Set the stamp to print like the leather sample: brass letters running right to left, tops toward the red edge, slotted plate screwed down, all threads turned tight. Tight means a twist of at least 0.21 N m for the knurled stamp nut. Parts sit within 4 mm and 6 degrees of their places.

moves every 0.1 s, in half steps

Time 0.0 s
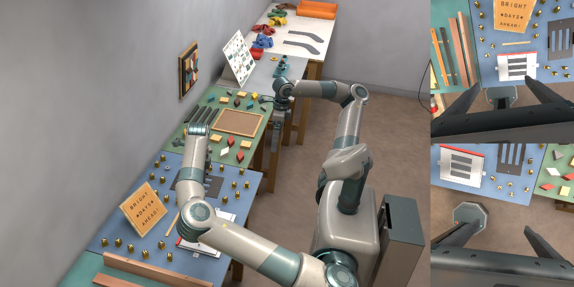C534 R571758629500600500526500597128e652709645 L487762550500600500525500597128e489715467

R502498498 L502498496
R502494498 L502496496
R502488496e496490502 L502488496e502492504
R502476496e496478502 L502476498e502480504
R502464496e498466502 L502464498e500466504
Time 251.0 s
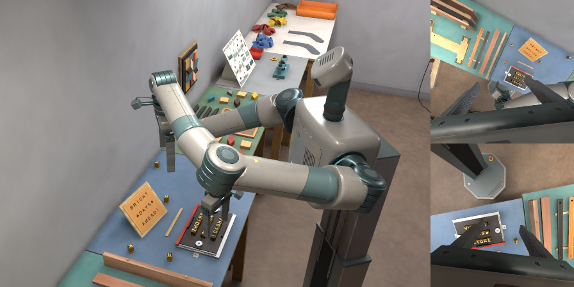C534 R505789532500600500438500421100e480736611 L463705527500600500475500597128e505658456

done
